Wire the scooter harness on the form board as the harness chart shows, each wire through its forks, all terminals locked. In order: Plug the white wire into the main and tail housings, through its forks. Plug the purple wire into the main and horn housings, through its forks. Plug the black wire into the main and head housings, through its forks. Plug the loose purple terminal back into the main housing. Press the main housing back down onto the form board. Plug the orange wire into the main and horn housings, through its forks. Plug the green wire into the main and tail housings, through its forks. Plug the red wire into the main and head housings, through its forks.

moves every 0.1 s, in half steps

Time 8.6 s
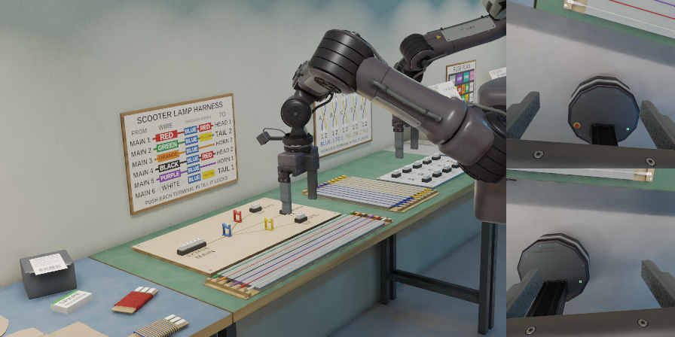C514 R602597671500600500555500583110e675510662 L521606592500600500555500583110e536520520

R501498497 L501498497
R501496497 L501496497
R501488497e494488501 L501488497e500492504
R501478497e494478501 L501478497e500480504
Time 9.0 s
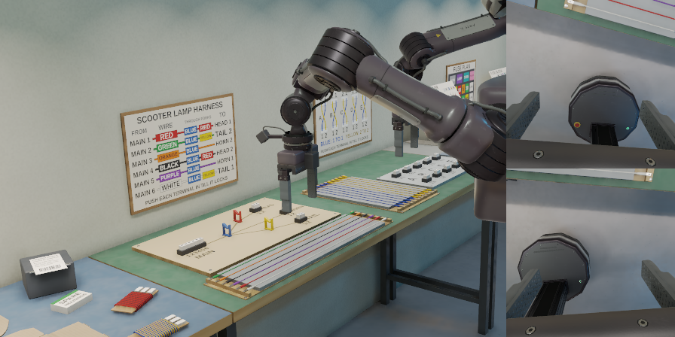C514 R601595671500600500555500583110e675509662 L521604592500600500555500583110e536519520

R503468496e494468501 L501468497e498470505
R503460496e494460501 L503462496e498464505
R501452497e493456499 L501452497e500458504
R501448497e495454498 L501448497e502456504
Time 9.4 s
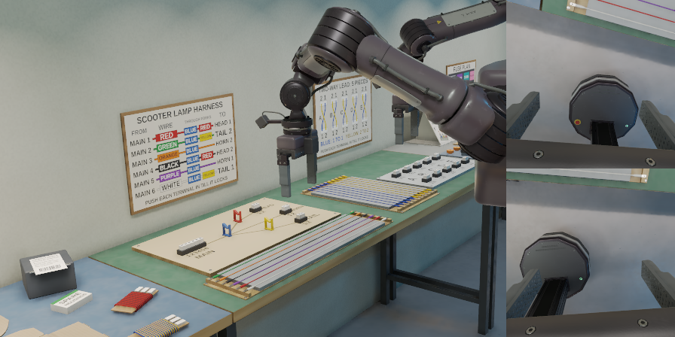C514 R601586671500600500555500583110e675501662 L521595592500600500555500583110e536511520

R501448497e495454498 L501450497e502458504
R501454497e493456499 L503456496e500460504
R502458499e494458501 L501458497e500462504
R502462499e494460501 L501462497e498462505
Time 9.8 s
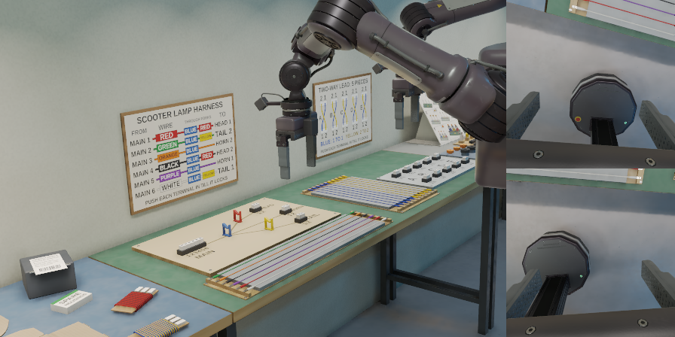C514 R602576671500600500555500583110e675491662 L521585592500600500555500583110e537501520

R501460497e494460501 L502462499e498462505
R501460497e492460502 L502462499e498462505
R501458497e494458501 L501458497e500460504
R503456496e494458501 L503456496e500460504
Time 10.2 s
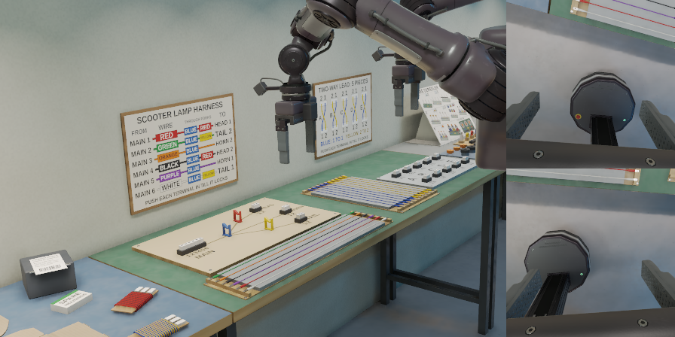C514 R601569672500600500555500583110e675482662 L521578592500600500555500583110e537492520

R503456496e494458501 L503456496e500460504
R501460497e492458502 L501460497e498462505
R501458497e491456500 L501458497e500460504
R501456497e493456499 L501458497e500460504
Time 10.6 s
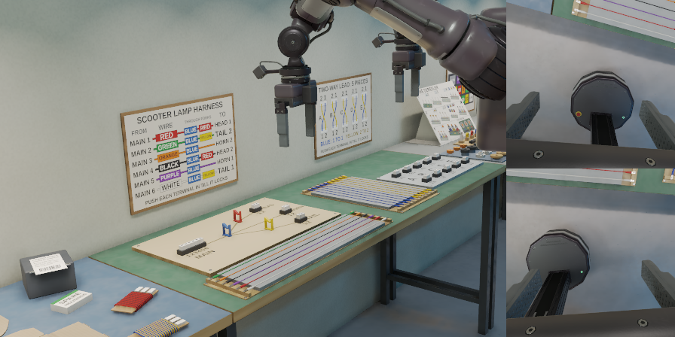C514 R601558672500600500555500583110e675473662 L521567592500600500555500583110e537483520

R501458497e494458501 L501460497e500462504
R503458496e492460502 L503460496e498462505
R503458496e494458501 L503458496e500460504
R501458497e492458502 L501458497e500460504
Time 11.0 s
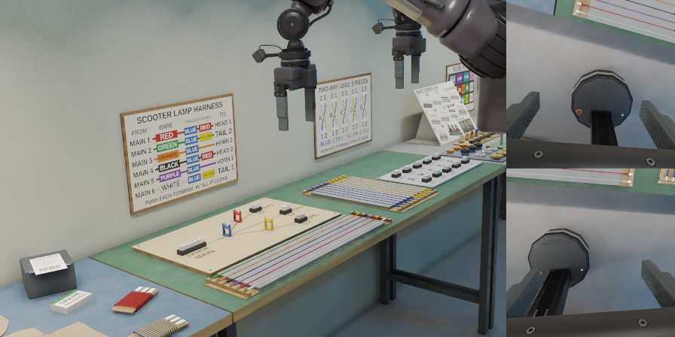C514 R602549671500600500555500583110e676464662 L521558592500600500555500583110e537474520

R501458497e492458502 L501458497e498462505
R501464497e492460502 L501464497e498464505
R501472497e491464504 L500472496e496466506
R503482496e491476504 L500482496e498478505
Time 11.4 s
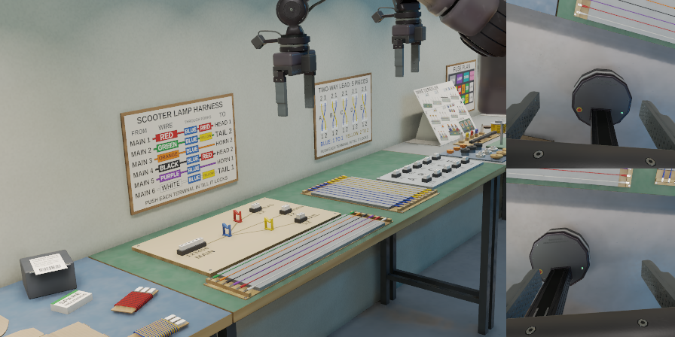C514 R601542672500600500555500583110e675456662 L521551592500600500555500583110e536465520

L501492497
hold
R501496497
hold
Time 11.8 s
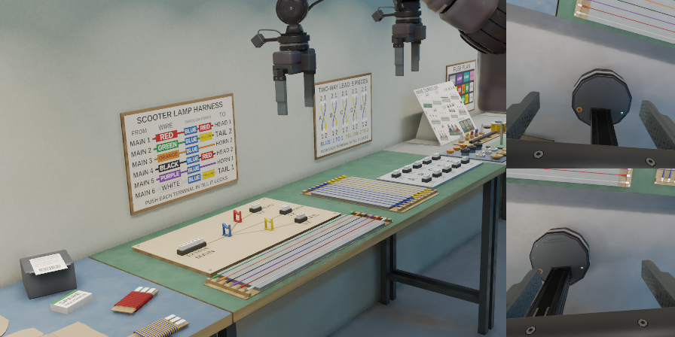C514 R602542672500600500555500583110e675455662 L521551592500600500555500583110e536464520

hold
hold
B503500499
B507499497
B513497495
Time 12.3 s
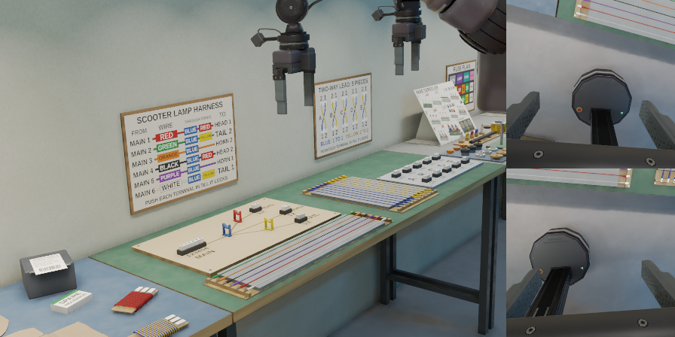C514 R601542672500600500556500583110e675455663 L520551593500600500556500583110e535464522

B518496493
B523496490
B527495488
B531494487
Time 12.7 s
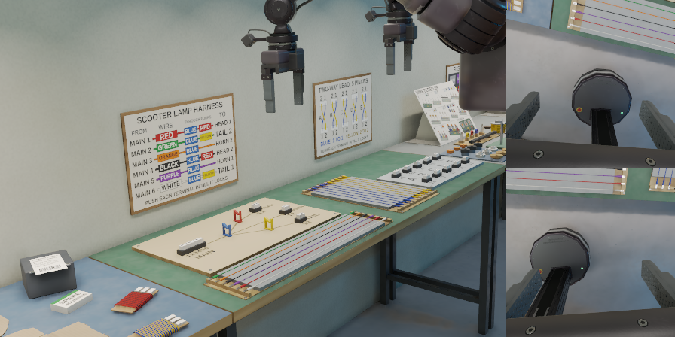C514 R597542681500600500558500582110e670454669 L514551604500600500558500582110e527464532

B535493486
B539492484
B542491482
B544491481
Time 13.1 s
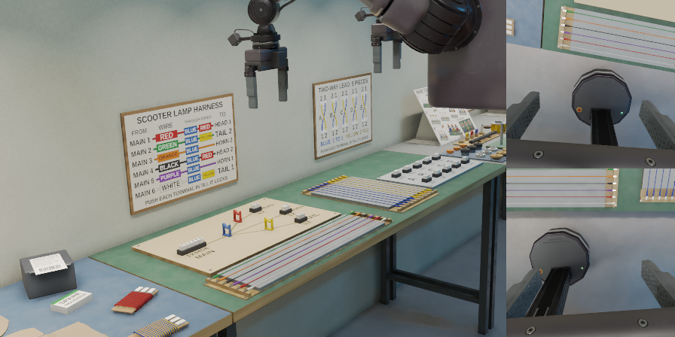C514 R592542695500600500562500579110e664454680 L505551622500600500562500579110e515464550

B545491481
B547491481
B548490480
B549490480
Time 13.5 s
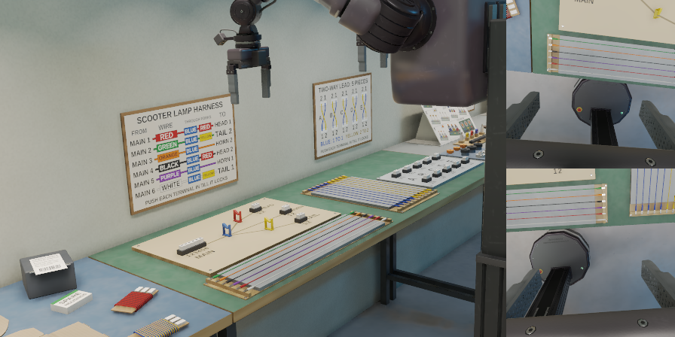C514 R586542713500600500566500575110e658455694 L494551646500600500566500575110e500464573

B548490480
B547491480
B546491481
B544491482
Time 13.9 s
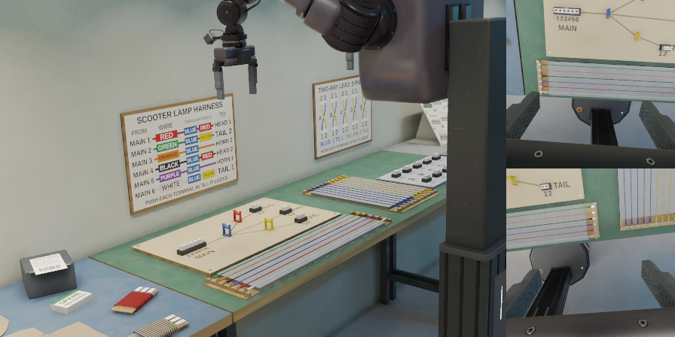C514 R581542732500600500571500571110e651455708 L486551671500600500571500571110e487464597

L502498495 B541491483
B538492483
B535493485
B531494487
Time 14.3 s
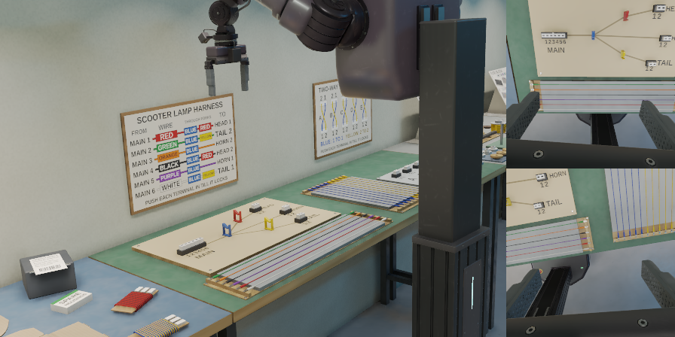C514 R578542746500600500574500567110e647455720 L480551689500600500574500567110e477464617

B527495489
B522496491
B517497493
B513498495
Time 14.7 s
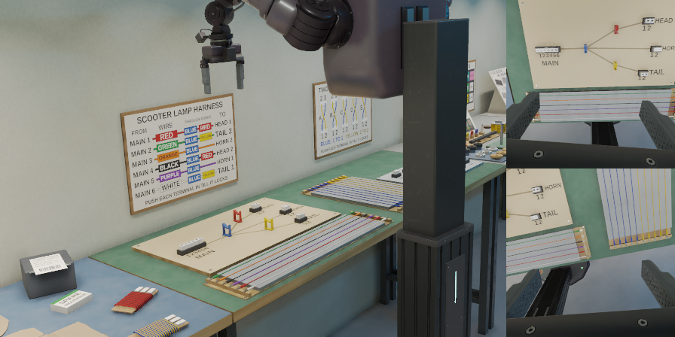C514 R576542757500600500576500565110e645455727 L476551703500600500576500565110e471464629

B508499497
hold
hold
hold
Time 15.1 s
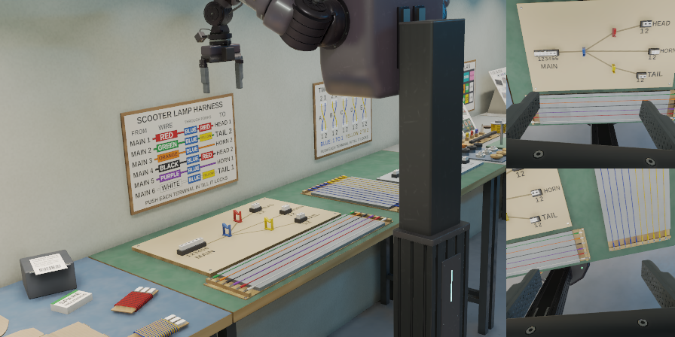C514 R576542758500600500577500564110e644455728 L476551705500600500577500564110e470464631

hold
hold
hold
hold
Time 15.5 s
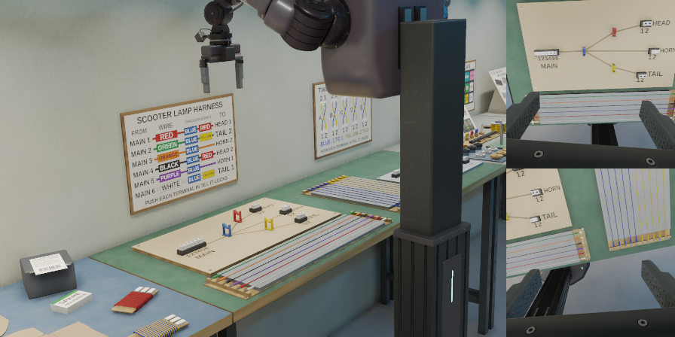C514 R576542758500600500577500564110e644455728 L476551705500600500577500564110e470464632

hold
hold
R503506501504498503460 L498514496505508497460
R504516507504496504460 L495532498512518492460
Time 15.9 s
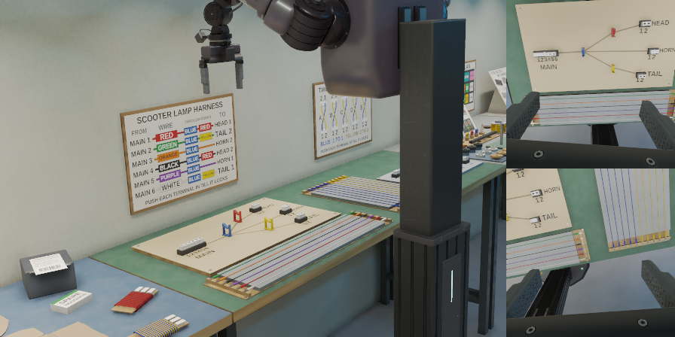C514 R576543759499600501576500565110e644455729 L476552705501600501578499562110e469465631

R502524513506496508460 L492548497516524488460
R502528517509496509500 L488558499520528486500
R505530520509494509460 L488562499521530485460
R507530519509494509460 L490560498524532486460e473544469
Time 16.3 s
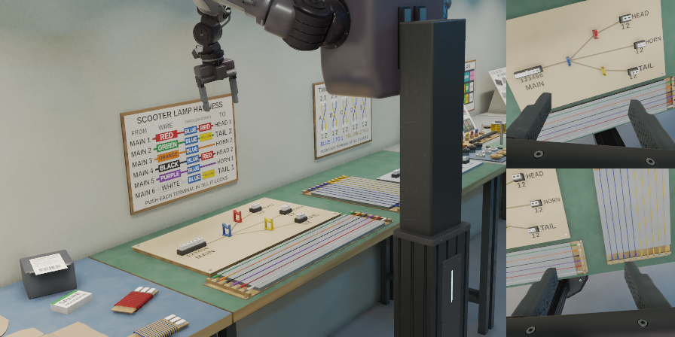C514 R577549763493600506574501568070e649460730 L473564706513598513588483544077e462474623

R509530518510494511460 L495558498527530487460e474548466
R509528518512492510460 L498558501527528487460e472564467
R510528520513492507460 L498558501528526488467
R510528520513494507460 L497558504530526489500
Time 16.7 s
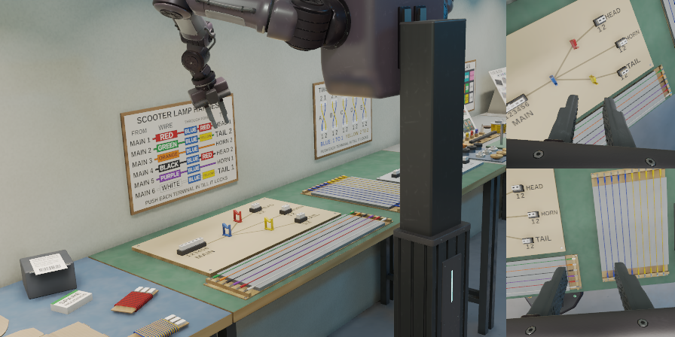C514 R578556768486598513570501572044e655466731 L472578706527592528593467518020e457486615

R512528519513494509471 L499556503533524490500
R514530520513492509500 L502556504534522492500e488562472
R516528519514490506500 L503552505536518496500
R518530518514492506500 L505552506538516495500
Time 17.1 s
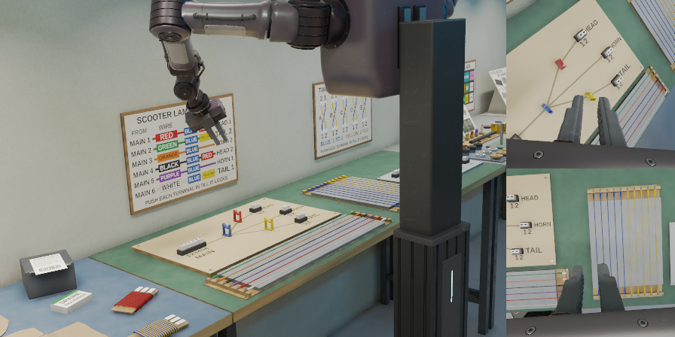C514 R580562772480596520566498575015e662475731 L472589708537583542592461496015e454498608

R520530517514492506500 L507548505538516497500
R521530516516490505500 L507546505539512498500
R522530513517490503500 L508542507541508502500
R523530511517490503500 L510540506542506504500
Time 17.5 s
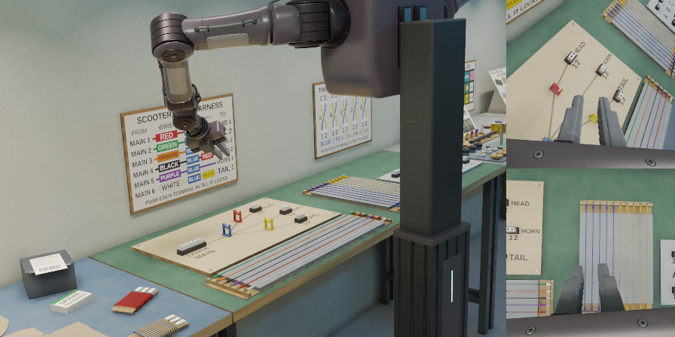C514 R585570777473591531560491580015e669482728 L474601710544565562590465473015e454510604

R525532510516490501500 L510536506540502505500
R527534509518490500500 L510532506541498506500
R528536506518488500500 L510526506540494509500
R530536503517488498500 L511522504538490513500
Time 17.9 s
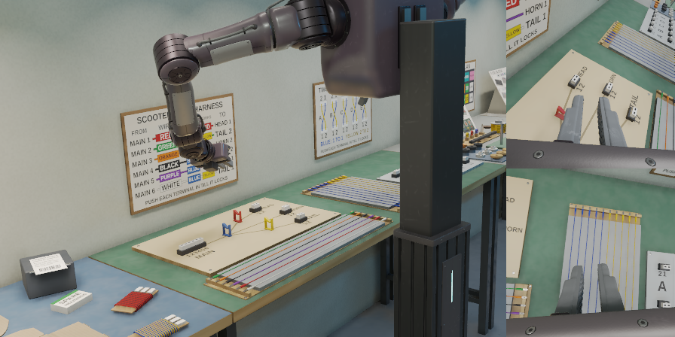C514 R589577779471587539554482582015e670478724 L475608711542548577591477464015e456521602

R530538498518488496500 L510518502537486515500e513548500
R532540493517488494500 L508514498533484517500
R532542488515488490500 L504510494528480520500
R533544486514486488500 L499506489524474522500
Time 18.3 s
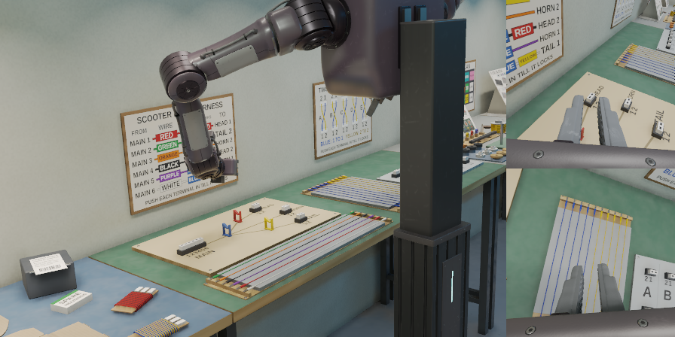C514 R597587779471583547544467584015e670477724 L477612711526529592596500473015e459531601

R530548479513486487500 L500504482519472524500
R529548472513486485500 L497500477512472528500
R526548467512484483500 L494498470503470528500
R522548464511484481500 L492500462497470526500
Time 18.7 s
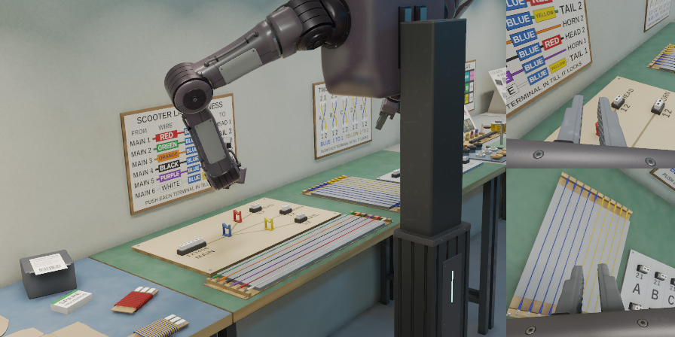C514 R603598774474581552529455584015e669481727 L476613706500524597597522495015e462536597

R518548460508484480500 L493502454490472525500
R516548456507484479500 L493502450486472525500
R513546454506484477500 L495502445481474525500e501496484
R508544454505484475500 L497506439475478521500
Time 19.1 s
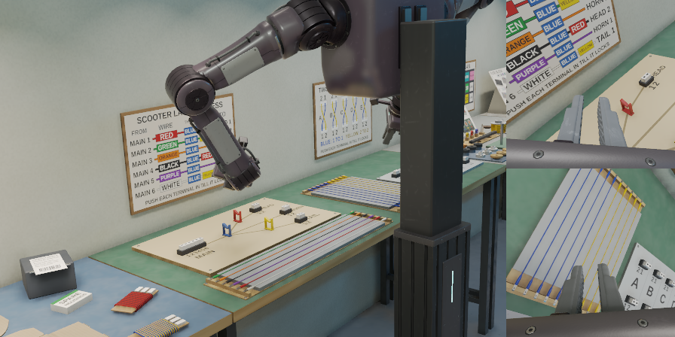C514 R607609765481582554511447584015e670490730 L474613696475531592591541511015e463536592

R506540454504484476500 L496508437470480520500
R504538453502484477500 L498510434469482518500
R502536454502484477500 L499510431468486516500
R499536453502486477500 L503514429465488515500
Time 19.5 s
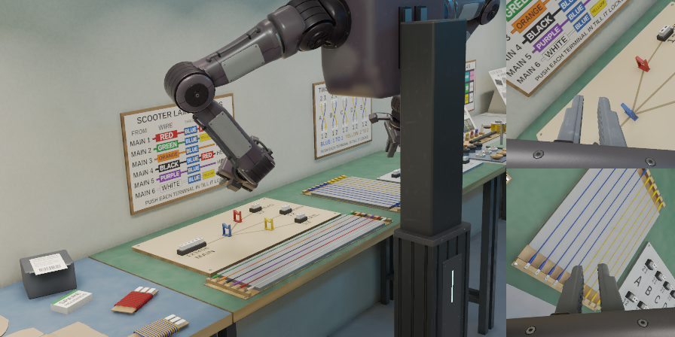C514 R608618755490584554490446583015e671502730 L473616681458547577582556511015e463534586

R498534456502486477500 L506516430464488513500
R497534457502486477500 L505516428462490512500e501496493
R496532460502486477500 L506518430461492511500e498494492
R494530461500488478500 L507520429462494508500e505500487
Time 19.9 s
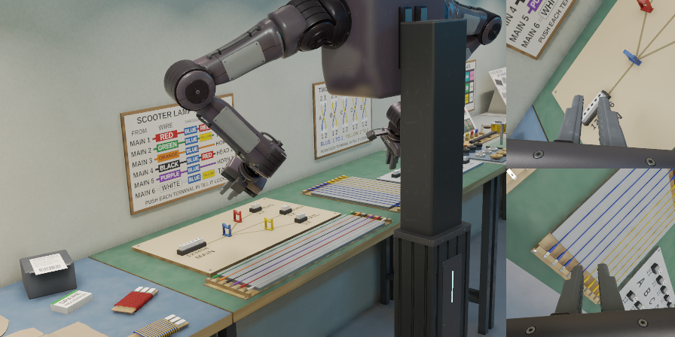C514 R607625746499584554472448581015e672517728 L474619666448563558576565499015e464533583

R494528461500488478500 L509520428461496506500e509504482
R493528463500488478500 L510522430460496504500
R492528462500490478500 L513524431460498504500
R491526464500490478500 L513524431460498504500
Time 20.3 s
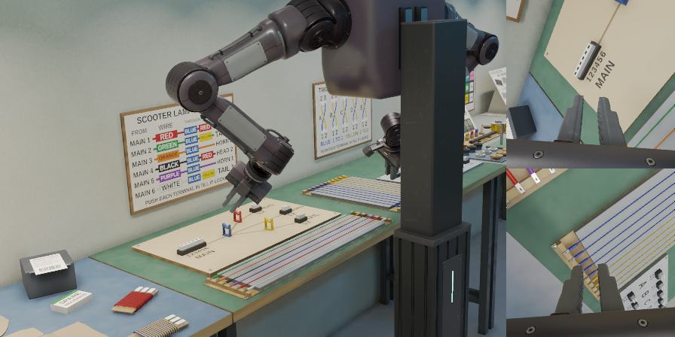C514 R605632737509584554457455578015e668533726 L477624650444575535574565480015e465534581

R490526467498490479500 L515526432461498502500
R490526467497490477500 L515528432460500500500
R490526467497490477500 L515530432459500498500
R488524468498492479500 L518532433459500498500
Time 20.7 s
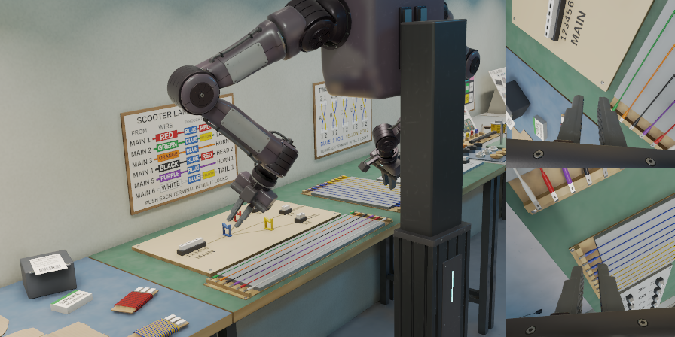C514 R602638731519582553444465575015e656543730 L480631636444582511574556461015e466535580

R490524467498492479500e448542503 L519530435459502498500
R489524470497492477500 L520532437460502495500
R488524470497494477500 L520532437460502495500
R489524470496494478500 L521534438459502494500
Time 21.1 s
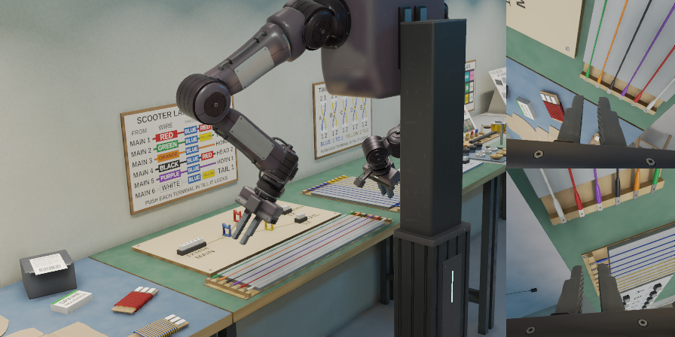C514 R600643725529579553435475572015e645552730 L483637624445583489574542447015e473540573

R488524470496494478500 L521536443461502493500
R488526472496494478500 L520540441461502493500
R488526475496496479500 L519540444461504493500
R486524476496496479500 L520538445462504492500
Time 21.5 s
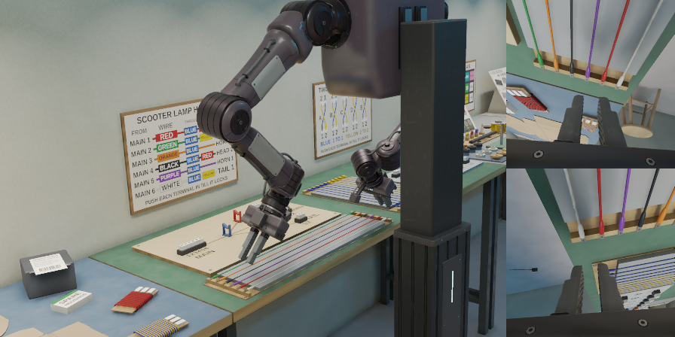C514 R597649719541574553429491569015e638561724 L487647609449577462574516435015e483550569

R489520479496496482500 L518532455467502492500
R492514484497498486500 L514526466475500495500
R497508490 L509514482487500497500
hold
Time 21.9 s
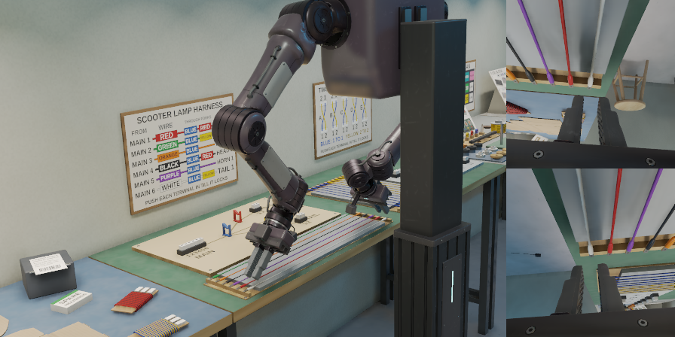C514 R595653715548571552427500568015e633566720 L490653601452571448574500432015e489555569

hold
L503498501500500500500
L502498499
hold
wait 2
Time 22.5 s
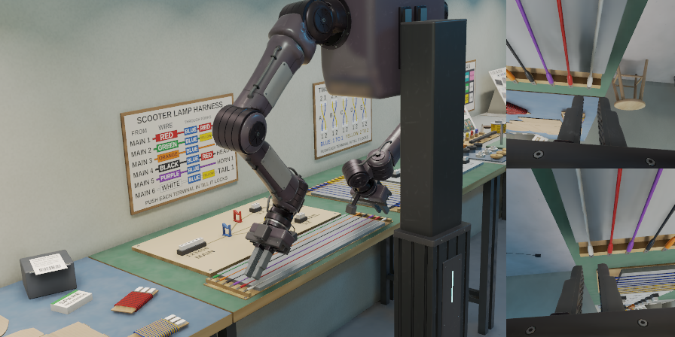C514 R595653715548571552427500568015e633566720 L490653601453571448574500432015e490555569

R503514501500498500500 L500514500
R504528503 L498528501
R504530503 L498530501
R502526499 L500524500
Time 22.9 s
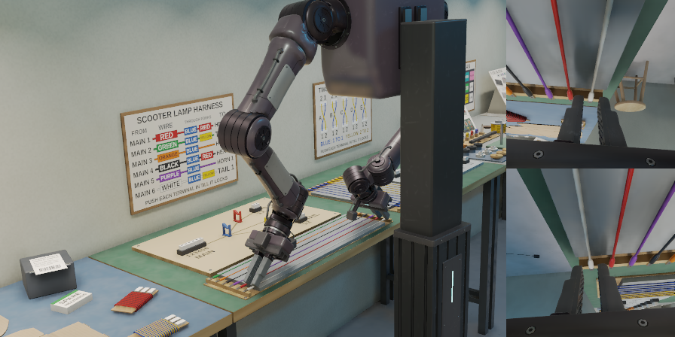C514 R595657716548571552426500568015e633567717 L489658602452571448574500432015e492558570

R500518500 L502516499
R502510499 L502508499
R501502497500500500500 L502504499
R502500499
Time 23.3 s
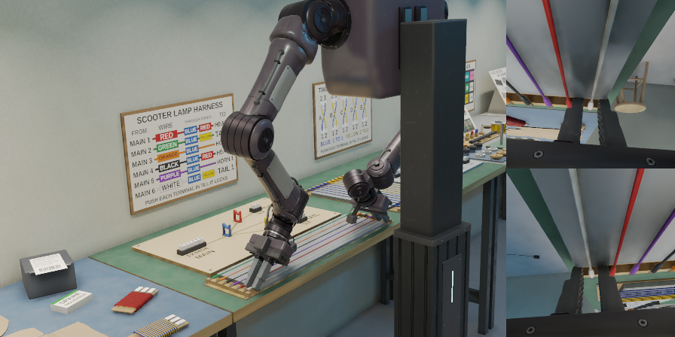C514 R595660716548570552426500568015e632568715 L489660602453571448574500432015e493559571

hold
R502500499500500500485 L502498499501500502485
hold
hold
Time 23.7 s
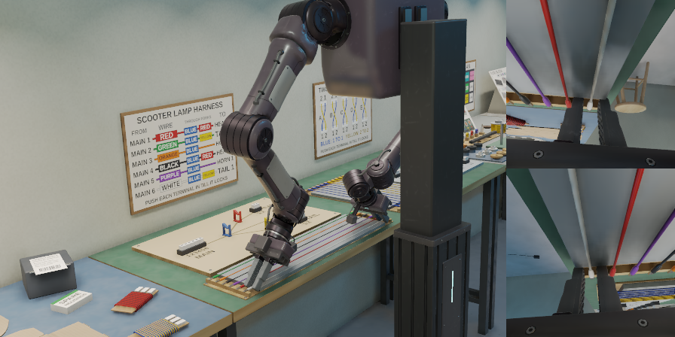C514 R595660716548570552426500568006e632568715 L489660602452571448574501432015e493559571

hold
hold
hold
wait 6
R502484499 L504484498
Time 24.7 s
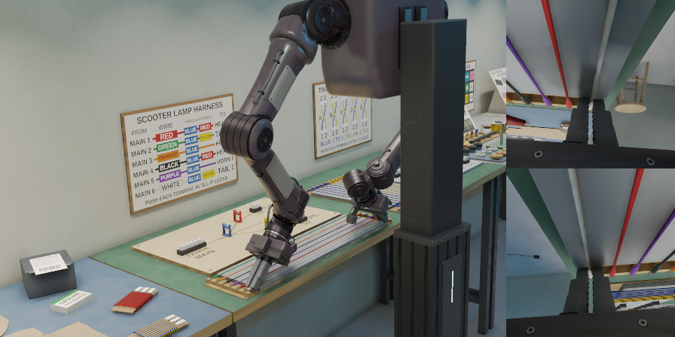C514 R595660716548570552426500568004e632568715 L489660602452571448574501432004e493559571

R500470500501500502500 L503470501
R496462504502502508500 L500460509507496501500
R492458511501506515500 L496456515515492504500
R488460517502508521500 L491462522521488507500
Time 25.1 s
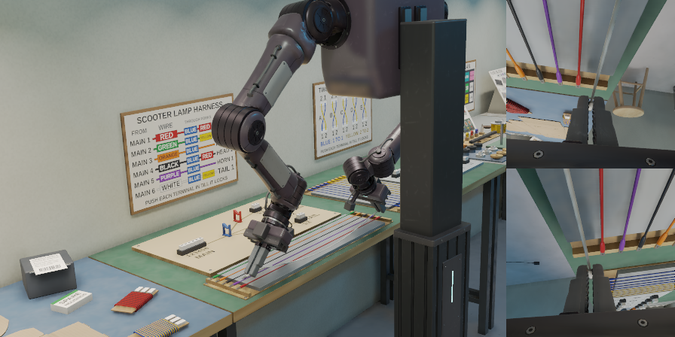C514 R593651717543574551428494570004e635564720 L489651604453574452576507436004e489555568

R485468523503508528500 L489468528527484509500
R484474526504508531500 L488472530531484509500
R485476528504510531500 L486476529531484509500
R484478526504510530500 L486478529531484509500
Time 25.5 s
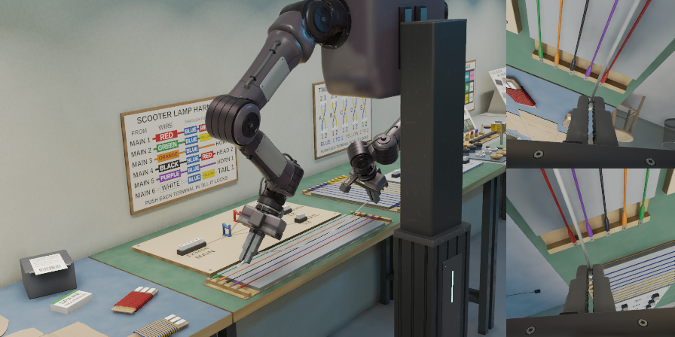C514 R589645723529581551437476574004e641558725 L485645611453581464583526450004e486550565

R484478526503508532500 L486478529531484509500
R484480526503508532500 L486478529531484509500
R484480526504508531500 L487480531531484509500
R484480526504510531500e535490485 L488480530531484509500
